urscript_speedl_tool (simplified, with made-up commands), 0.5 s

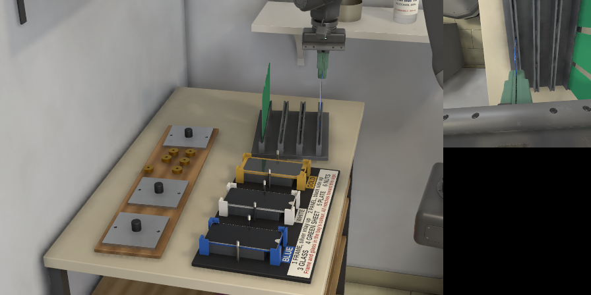R 254 756 1848, 0 100 0, -99 0 13, 0. Base. Camera 948, -1 47 88, 100 2 0

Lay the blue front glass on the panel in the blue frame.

speedl(in_tool([0.122, 0.001, -0.132, 0.00, 0.00, 0.00]), a=5)
rq_move(255)
set_base([0.000, 0.000, 0.000])
